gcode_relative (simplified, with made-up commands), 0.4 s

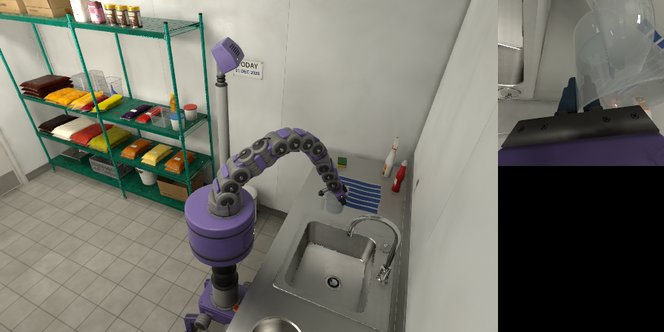R 563 430 284, 38 30 -87, -54 84 6, 13. Base. Camera 533 -957 1425, -30 76 -57, 93 36 0

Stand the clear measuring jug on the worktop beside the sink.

G91 G1 X-0.9 Y-0.5 Z-15.6 A0.4 B0.0 C0.0 S0.0
